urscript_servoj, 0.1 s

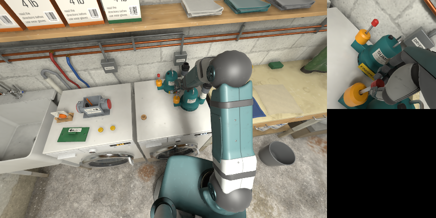R joints -23 41 106 -5 -3, 597 248 176, 3 -2 -100, 90 43 2, 14, tips 15 32 124, 22 61 125, 4 62 125. Torso joints 792. Base. Head 15 58. Camera 7 191 879, 51 14 -85, 26 -97 0
servoj([-0.4099, 0.7078, 1.8545, -0.0882, -0.0495])
rq_move(217)
set_thumb([0.015, 0.032, 0.124])
set_index([0.022, 0.061, 0.125])
set_middle([0.004, 0.062, 0.125])
set_torso([0.792])
set_base([0.000, 0.000, 0.0000])
set_head([0.2624, 1.0117])

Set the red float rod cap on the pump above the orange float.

servoj([-0.4105, 0.7146, 1.8537, -0.0944, -0.0489])
rq_move(255)
set_thumb([0.016, 0.043, 0.121])
set_index([0.021, 0.054, 0.123])
set_middle([0.005, 0.057, 0.123])
set_base([0.000, 0.000, 0.0001])
set_head([0.2601, 1.0105])
